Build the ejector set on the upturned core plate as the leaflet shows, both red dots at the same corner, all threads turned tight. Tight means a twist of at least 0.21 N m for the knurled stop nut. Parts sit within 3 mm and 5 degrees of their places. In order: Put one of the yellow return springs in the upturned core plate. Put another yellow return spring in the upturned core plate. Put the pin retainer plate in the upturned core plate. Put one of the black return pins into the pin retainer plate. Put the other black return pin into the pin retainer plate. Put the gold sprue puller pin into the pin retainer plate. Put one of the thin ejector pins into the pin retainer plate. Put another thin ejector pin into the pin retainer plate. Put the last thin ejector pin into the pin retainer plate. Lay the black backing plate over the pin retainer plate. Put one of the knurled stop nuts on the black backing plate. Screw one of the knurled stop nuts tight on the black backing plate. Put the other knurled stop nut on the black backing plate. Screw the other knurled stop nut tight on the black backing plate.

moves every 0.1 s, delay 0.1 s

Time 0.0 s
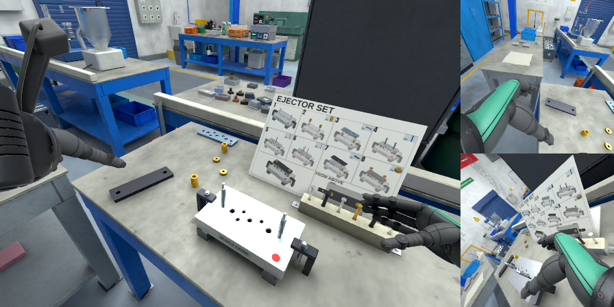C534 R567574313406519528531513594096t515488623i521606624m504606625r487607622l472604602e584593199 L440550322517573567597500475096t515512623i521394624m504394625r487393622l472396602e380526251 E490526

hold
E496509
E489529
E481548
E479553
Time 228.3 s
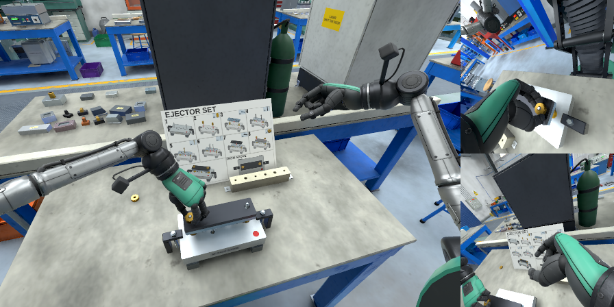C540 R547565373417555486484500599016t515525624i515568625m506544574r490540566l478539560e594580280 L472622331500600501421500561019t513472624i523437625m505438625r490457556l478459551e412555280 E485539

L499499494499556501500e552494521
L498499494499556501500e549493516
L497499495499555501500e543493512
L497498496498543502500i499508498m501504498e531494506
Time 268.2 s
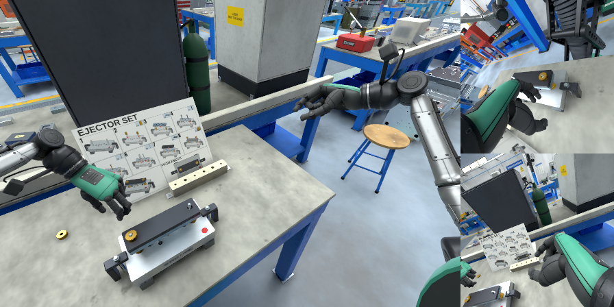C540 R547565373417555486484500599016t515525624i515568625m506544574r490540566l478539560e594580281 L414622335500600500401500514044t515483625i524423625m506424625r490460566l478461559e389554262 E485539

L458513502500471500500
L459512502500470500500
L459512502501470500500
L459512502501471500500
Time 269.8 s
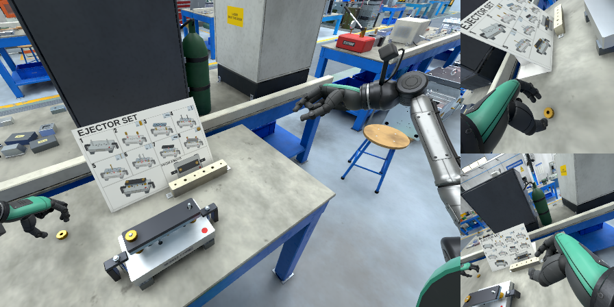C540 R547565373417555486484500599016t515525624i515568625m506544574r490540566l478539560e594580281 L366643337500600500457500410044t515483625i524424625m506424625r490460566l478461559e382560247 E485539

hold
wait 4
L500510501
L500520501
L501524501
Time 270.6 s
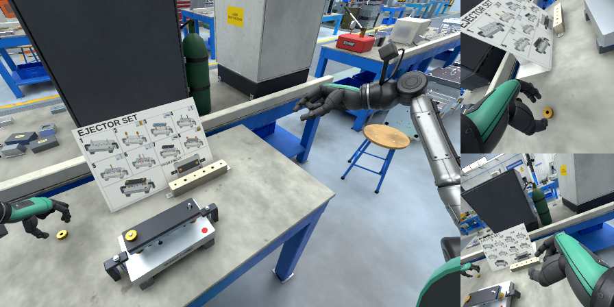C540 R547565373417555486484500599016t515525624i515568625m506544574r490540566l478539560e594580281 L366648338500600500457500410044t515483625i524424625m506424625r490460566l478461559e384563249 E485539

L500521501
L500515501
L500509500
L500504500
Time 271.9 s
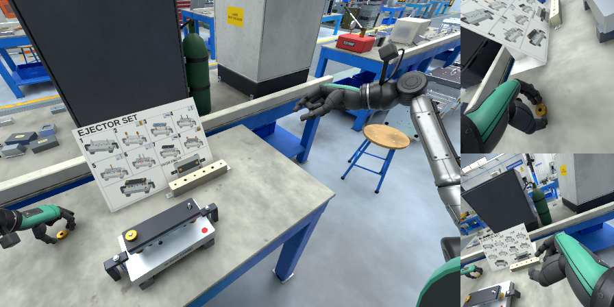C540 R547565373417555486484500599016t515525624i515568625m506544574r490540566l478539560e594580281 L366655338500600500457500410033t515480625i524432625m506432625r490460566l478461559e389567254 E485539

Lt500493499i500505500m500505500
Lt500493499i500505500m500505500
Lt500493499i500505500m500505500
Lt500499500i500501500m500505500
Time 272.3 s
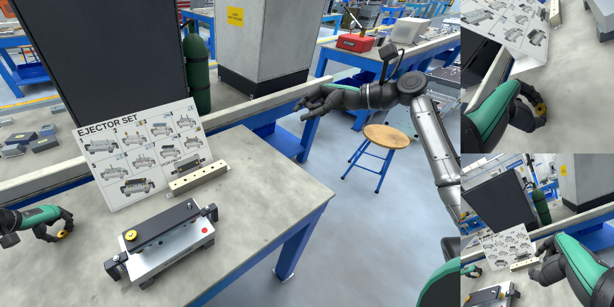C540 R547565373417555486484500599016t515525624i515568625m506544574r490540566l478539560e594580281 L366655338500600500457500410023t515475625i524437626m506438626r490460566l478461559e389567254 E485539

Lt500496499i500502499m500501499
Lt501489497i499505498m500503498r500500498l501500498
Lt502482496i499507498m500505497r500500497
Lt502482495i499508498m500507497r500500497l501500497
Lr500500497
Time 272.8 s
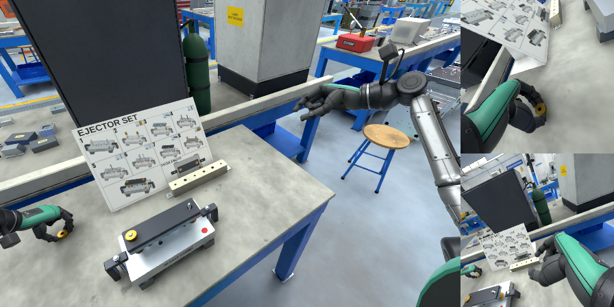C540 R547565373417555486484500599016t515525624i515568625m506544574r490540566l478539560e594580281 L366655338500600500457500410021t515474624i524437625m506438625r490460564l479460558e389567254 E485539

Li498509497m500508497r500500497l500500498
Lr500500497l500500498
Li498509497r500500497l500499498
hold
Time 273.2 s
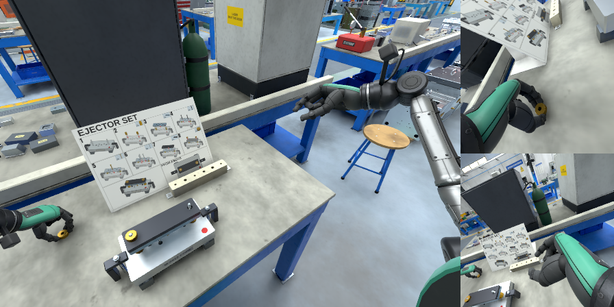C540 R547565373417555486484500599016t515525624i515568625m506544574r490540566l478539560e594580281 L366655338500600500457500410020t515474624i524438625m506439625r490460560l479460554e389567254 E485539

L500497500m500507497r500499498l500499498
L500489500
L505477500500502500500t502485497i499508498m500506498r500499498l500499498
L513466499500507500500t501488497i499507498m500504498e479477483
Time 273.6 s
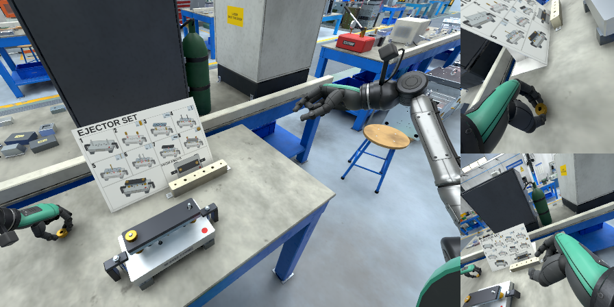C540 R547565373417555486484500599016t515525624i515568625m506544574r490540566l478539560e595580281 L367650338500600500456500410020t515474624i524438625m506439625r490459558l478459552e386565250 E485539

L522459499500511500500r499499499
L528456500500514500500t502486497i498508498m499506498
L530455501500515500500t502484496r499498499
L531455501500516499500t502483495i498510497m500508497
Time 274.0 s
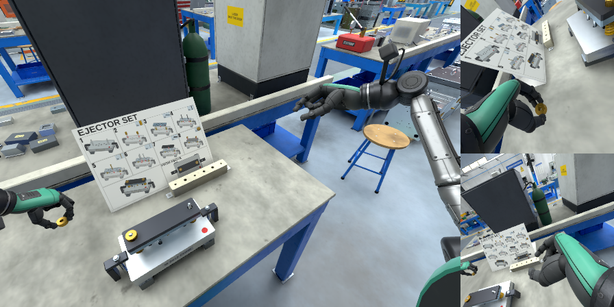C540 R547565373417555486484500599016t515525624i515568625m506544574r490540566l478539560e594580281 L378632338499600501439500420020t515473624i524437626m506439625r490458556l478458551e378554245 E485539

L532456501499517499500
L535460501499517500500
L538467501500518500500e500488507
L541476501500519499500e503491511
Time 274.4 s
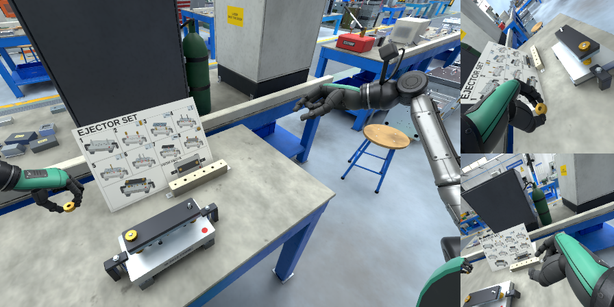C540 R547565373417555486484500599016t515525624i515568625m506544574r490540566l478539560e594580281 L393616339499600500421499438020t515473624i524437626m507439625r490457556l478458551e377549245 E485539

L543485502499519499500
L544493502499518500500t502486496i499509497m499506497
L545496502500518500500t502489498i499508498m499505498
L545498501500519499500
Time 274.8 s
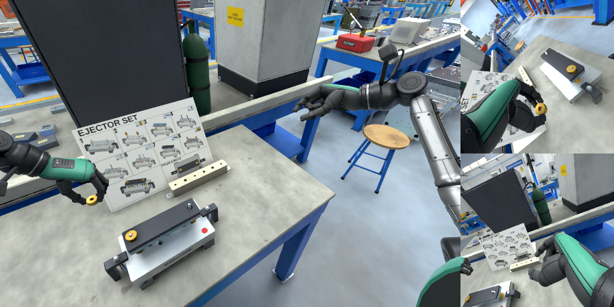C540 R547565373417555486484500599016t515525624i515568625m506544574r490540566l478539560e594580281 L412612339499600500407499462020t515474624i524438626m506439625r490457556l478458551e380549252 E485539

L545499501500519499500e513502522
L544500501500518500500e515501523
L544500501500518500500e517502523
L545500502500518499500
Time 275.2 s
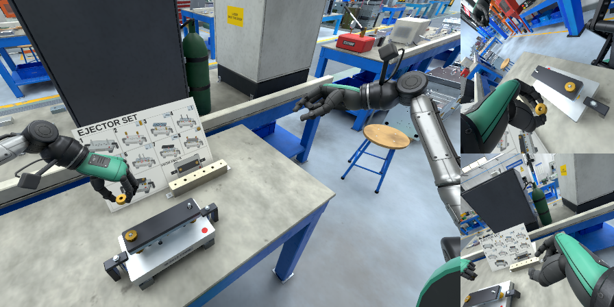C540 R547565373417555486484500599016t515525624i515568625m506544574r490540566l478539560e594580281 L431612340500600500401500490020t516474625i524438626m506439625r490457556l478458551e387550261 E485539

L545502502500518500500
L545503502500519500500
L544504501500519500500
L544507501500518500500t501486496e531503525
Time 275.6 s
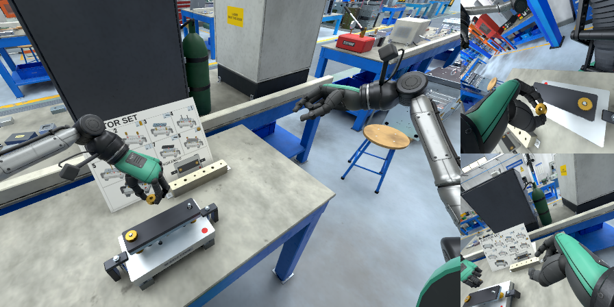C540 R547565373417555486484500599016t515525624i515568625m506544574r490540566l478539560e594580281 L451613340500600500402500518020t516474625i524438626m506439625r490457556l478458551e398552272 E485539

L544508502500518500500i498508497e534502523
L543507502500518500500e538503523
L534506501500513500500t501485496i498509497m500505498e531503516
L517503500501507500500t501488497i499508497m500504498
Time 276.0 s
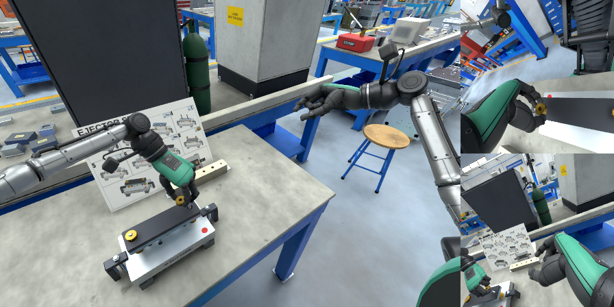C540 R547565373417555486484500599016t515525624i515568625m506544574r490540566l478539560e594580281 L469616341500600500409500541020t515473624i524437626m506439625r490457556l478458551e413553281 E485539

L504501499t501486496m500505498
Lt501488498m500504499
L499499500t501488497
Lt502488497i498507498
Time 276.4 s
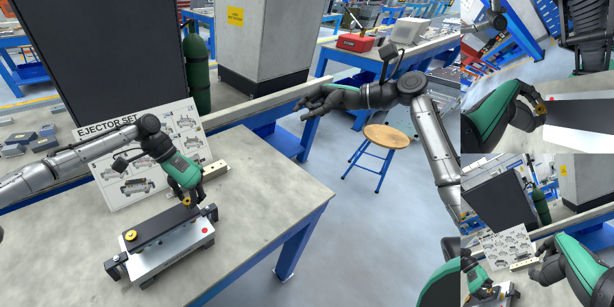C540 R547565373417555486484500599016t515525624i515568625m506544574r490540566l478539560e595580281 L470617341500600501410500543020t515474624i524438625m506439625r490457556l478458551e414554282 E485539

hold
hold
hold
hold
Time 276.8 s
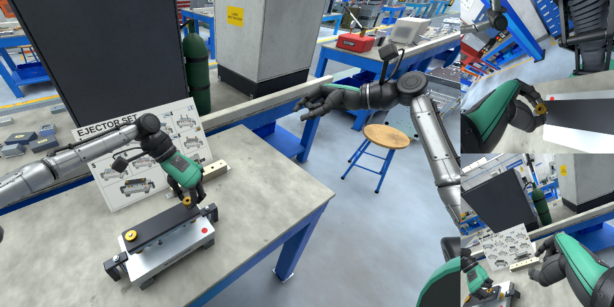C540 R547565373417555486484500599016t515525624i515568625m506544574r490540566l478539560e594580281 L470617341500600501410500543020t515473624i524437625m506439625r490457556l478458551e414554281 E485539

hold
hold
L499500499
hold
hold
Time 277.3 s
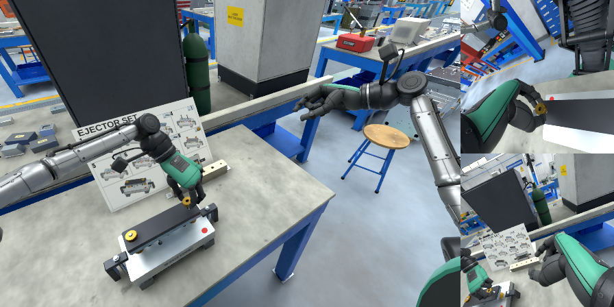C540 R547565373417555486484500599016t515525624i515568625m506544574r490540566l478539560e594580281 L470617341500600501410500543020t515473624i524437625m506439625r490457556l478458551e414554281 E485539

hold
L502502501499500499500
L504505502
L503506502
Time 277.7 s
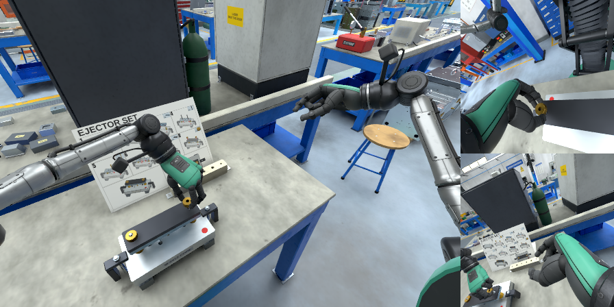C540 R547565373417555486484500599016t515525624i515568625m506544574r490540566l478539560e594580281 L470618341501600500410501543020t515473624i524437625m506439625r490457556l478458551e415554282 E485539

L501506501
L499507500
L500507499t501487497i499508498m500505498
L500504499t501488497
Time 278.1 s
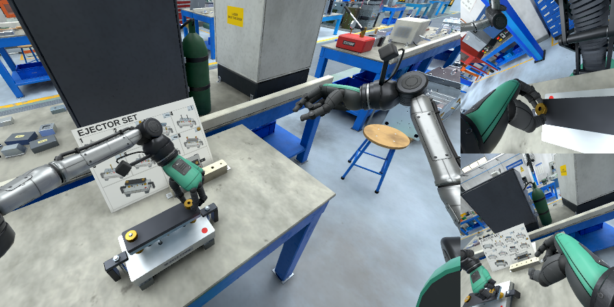C540 R547565373417555486484500599016t515525624i515568625m506544574r490540566l478539560e594580281 L471621341501600500410501543020t515474624i524437625m506439625r490457556l478458551e417556282 E485539

hold
Lt501486497m500505498
Lt501484496i499508497
L500500500500501500500t502482495i499509497m500506497
L500500500500506500500
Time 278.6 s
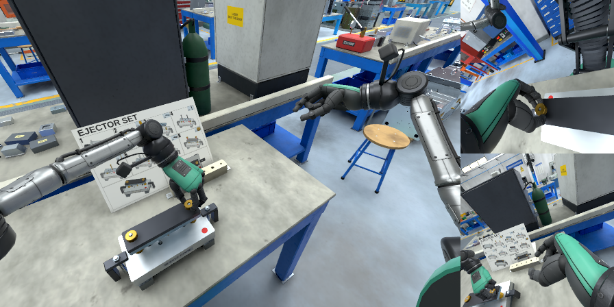C540 R547565373417555486484500599016t515525624i515568625m506544574r490540566l478539560e594580281 L471621341501600500410501544020t515474624i524438625m506439625r490457556l478458551e417556282 E485539

L500500499500510500500
L500500499500508500500t502488497i498507498m500503499
Lt502486497m500504499
Lt502484496i498508497m500505498
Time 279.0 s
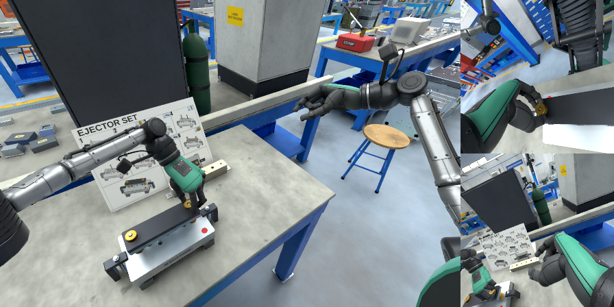C540 R547565373417555486484500599016t515525624i515568625m506544574r490540566l478539560e594580281 L470621341501600500415501553020t515474624i524438625m506439625r490457556l478458551e420556283 E485539

Lt502482495i499509497m500506497
Lt501487497i499507498m500505498
L500501499500498500500t500496499i500502499m500501499
L500503499500495500500t500501500i500499500m500499500
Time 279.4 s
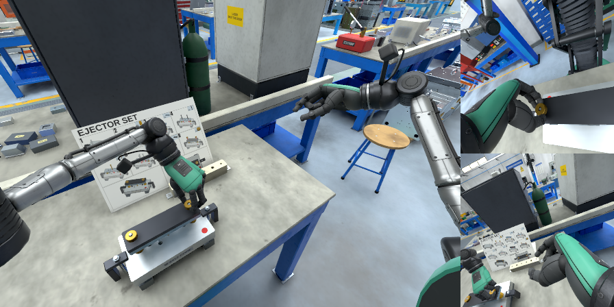C540 R547565373417555486484500599016t515525624i515568625m506544574r490540566l478539560e594580281 L470621341501600500414501552021t515474624i524438625m506439625r490457556l478458551e420556283 E485539

L500503500500489500500t500501500i500498500m500498500
L500502500500482500500t500501500i500498500m500498500
L500500500500469500500t501502500i500497500m500497500e467500484
L500499500500457500500t501505500i500493501m500493501r500501501l500501501
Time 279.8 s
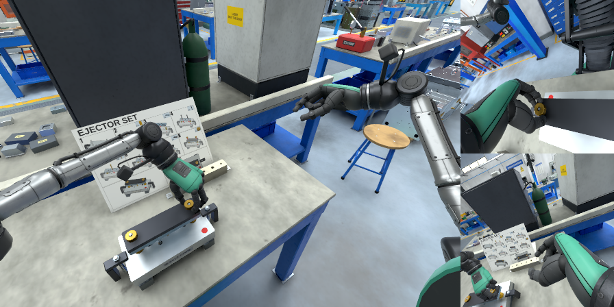C540 R547565373417555486484500599016t515525624i515568625m506544574r490540566l478539560e594580281 L471622341500600500403500525026t514477624i524435625m506437625r490457556l478458551e411557279 E485539

L500499500500453500500t501506500i500493501m500491501r500501502l500500503
L500500500500455499500t500502500i500495500r500502506l501502505e468491481
L500500500500459500500t500499500r500501504l500501503
L499500501500463500500l501502503
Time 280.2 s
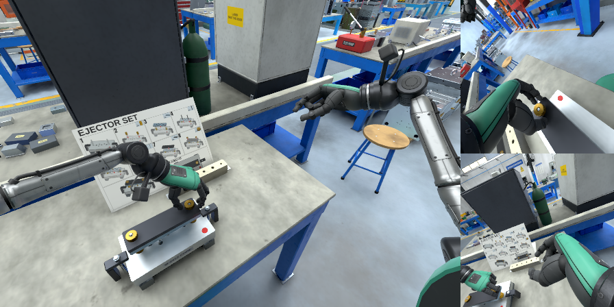C540 R547565373417555486484500599016t515525624i515568625m506544574r490540566l478539560e595580281 L471622342500600499408500460037t515481624i524428625m506428626r490459561l478460556e398553271 E485539

L500499501500466499500t500498500r500500502l501501503
L500500500500467500500
L500500500500466501500r500500502
L499500500500464500500r500500502l500500502
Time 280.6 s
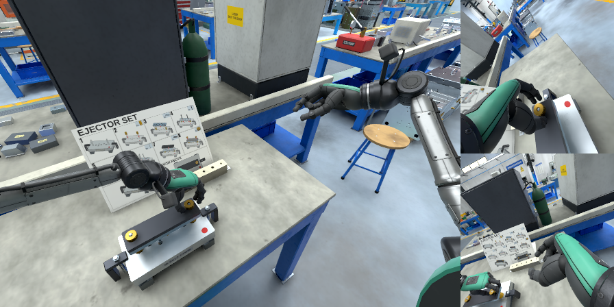C540 R547565373417555486484500599016t515525624i515568625m506544574r490540566l478539560e594580281 L470622342500600499438500421036t515479624i524428625m506428626r490459563l479461558e394549269 E485539

L499500501500459500500r500500502l500500501
L498500502500454501500m500502499r500500502
L497500501500449501500m500505498e520517511
L496500500500446501500m499508498
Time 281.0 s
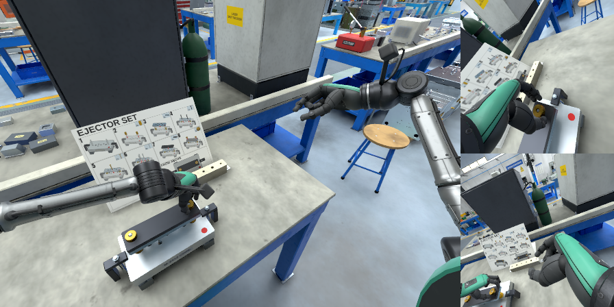C540 R547565373417555486484500599016t515525624i515568625m506544574r490540566l478539560e594580281 L470622342502600499500499400038t515479624i524428625m506424626r490459566l479461559e399556271 E485539

L498499499500445501500m500507498e537516520
L499500499499444501500m500503499
L500500499499444501500m500499500
L501500499499447502500m500498501e547512515
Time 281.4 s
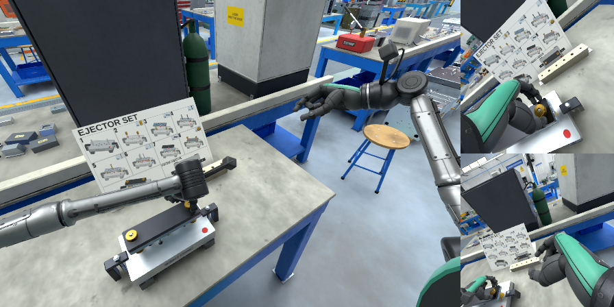C540 R547565373417555486484500599016t515525624i515568625m506544574r490540566l478539560e594580281 L469622342502600501573499432035t515479624i524428625m506430624r490459566l479461559e415563278 E485539

L501500498498467502500
L500500498499488501500
hold
hold
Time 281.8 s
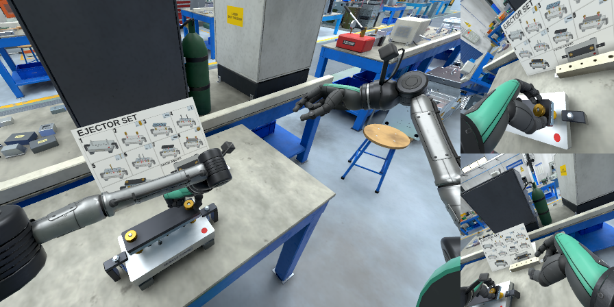C540 R547565373417555486484500599016t515525624i515568625m506544574r490540566l478539560e594580281 L469622342501600500590499457036t515479624i524428625m506428625r490459566l479461559e423565281 E485539

L501499499499502500500t500497500i500503500m500503500
L502499499499503500500t500495500i500505500m500505500
L501500499t500495500i500505500m500505500
Lt500495500i500505500m500505500
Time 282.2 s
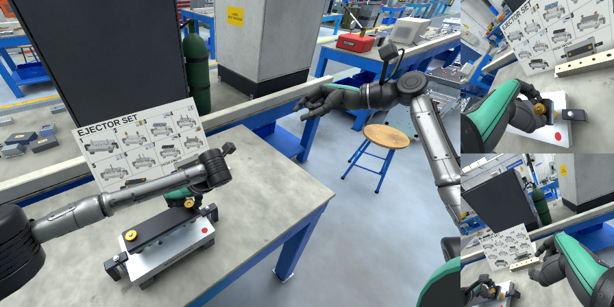C540 R547565373417555486484500599016t515525624i515568625m506544574r490540566l478539560e594580281 L470622341501600499589499454027t515475624i524433625m506432625r490459566l479461559e423564281 E485539

Lt500501500i500505500m500505500
Lt500501500i500505500m500505500
L500500500500501500500i500506500m500502500
L500500500500504500500t500495499i499501499m500501499
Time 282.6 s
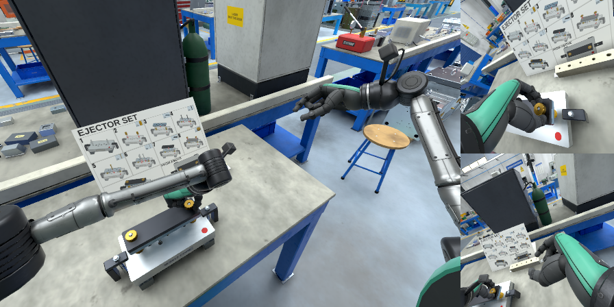C540 R547565373417555486484500599016t515525624i515568625m506544574r490540566l478539560e594580281 L470622341501600499589499454023t515476625i524438626m506437626r490459566l479461559e423564281 E485539

L501500500500515500500t501488497i499503498m500504498r500500498l500499499
L501500500500528500500t501482495i498506497m500507497r500500497l501500497
L500500500501539500500t501482495i499508498m500508497r500500497l501499497e466488490
L500499500501547499500t501484496r500500497
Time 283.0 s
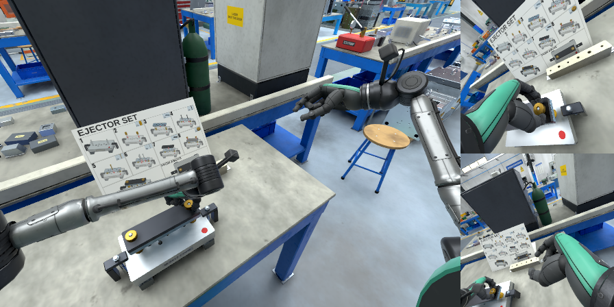C540 R547565373417555486484500599016t515525624i515568625m506544574r490540566l478539560e594580281 L470622342500600500565500424021t515473624i524437625m506437625r490459563l479461557e413562278 E485539

L500500500500550499500i499508498r500500497l501500498
L501500500500550499500l500500498e465484483
L501500500500548499500r500500497l500500498
L501500500500546499500
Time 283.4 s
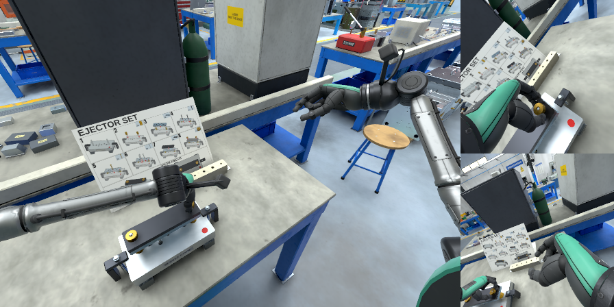C540 R547565373417555486484500599016t515525624i515568625m506544574r490540566l478539560e595580281 L470622342500600499497499400020t515473624i524438625m507437625r490459560l479460554e399555271 E485539

L501500500500541499500r500499497l500499498
L501500499500536499500e490484496
L501500499500532499500
L501500499500529499500r500499499l500499498
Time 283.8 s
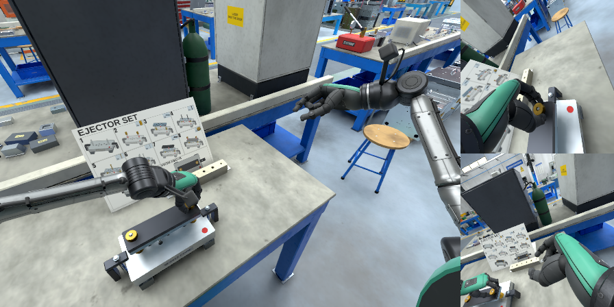C540 R547565373417555486484500599016t515525624i515568625m506544574r490540566l478539560e595580281 L471622341500600499445500417020t515473624i524438625m507437625r490459557l478459552e394549269 E485539

L501500499500528499500
L501500499500527499500
L502499499500527499500r500499499
L502499499500529500500
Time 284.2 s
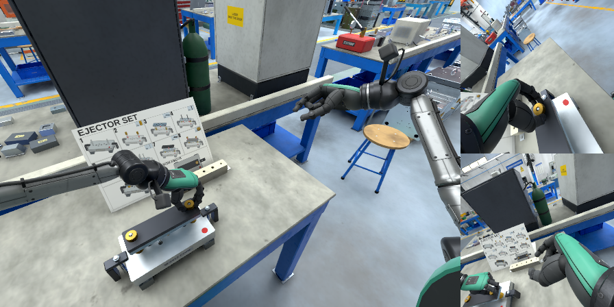C540 R547565373417555486484500599016t515525624i515568625m506544574r490540566l478539560e595580281 L470622341501600499416500445020t515473624i524438625m507437625r490458556l478458551e395549270 E485539

L502499499501532500500
L502499499501536499500
L502499499500540499500
L502499499500544500500e534505522
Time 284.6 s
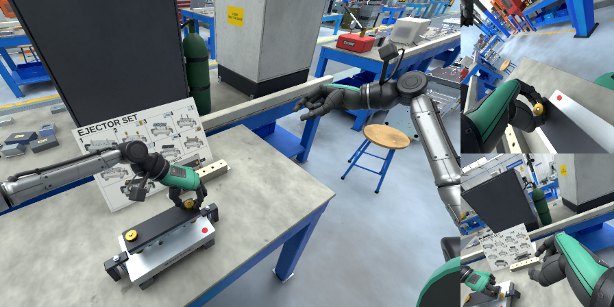C540 R547565373417555486484500599016t515525624i515568625m506544574r490540566l478539560e595580281 L471622341501600500400501494020t515474624i524438625m507438625r490457556l478458551e403555275 E485539

L501499499500547500500
L501499499500546500500
L502498499500530500500
Lt499483495i499506498
